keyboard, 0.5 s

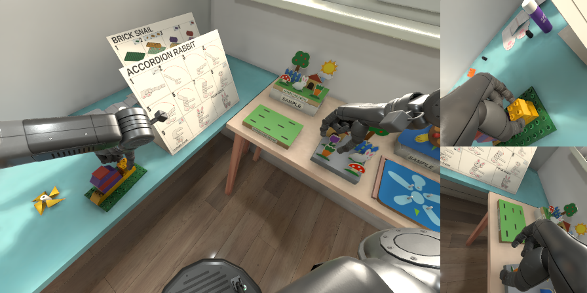R 313 339 304, 0 100 -1, -39 0 92, 28, tips 15 17 124, 15 76 125, 6 44 74, -10 40 66, -21 39 60. L -272 482 304, -10 98 -17, 87 0 -49, 15, tips 15 -26 124, 15 -67 125, 7 -45 63, -10 -42 56, -22 -41 51. Base. Camera 1272, 4 78 62, 100 -5 0

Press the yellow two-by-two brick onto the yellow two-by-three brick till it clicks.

L> f4 x15
